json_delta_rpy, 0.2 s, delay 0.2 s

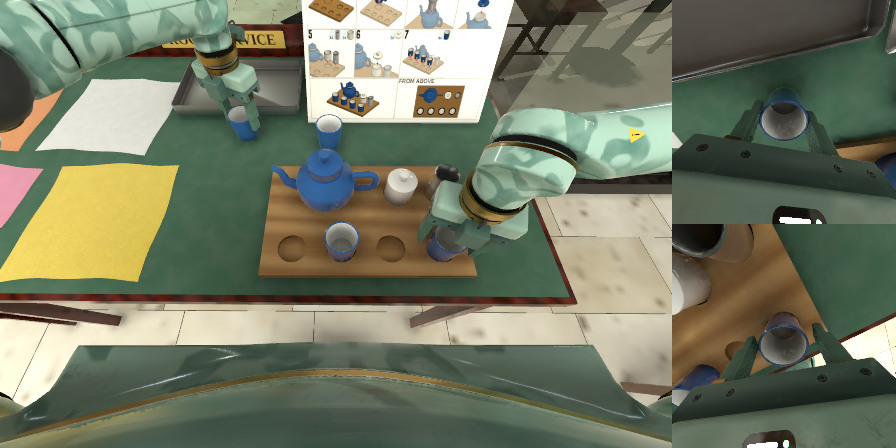R 334 -190 872, -1 -1 -100, -35 -94 1, 76. L 635 210 867, -1 2 -100, -43 -90 -1, 57. Base. Head 0 63. Camera 165 0 1270, 45 0 -89, 0 -100 0

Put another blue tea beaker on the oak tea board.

{"right": {"position": {"x": 4.7, "y": 2.2, "z": 31.1}}, "left": {"position": {"x": -8.5, "y": 1.0, "z": 27.6}, "grip": 0.48}}
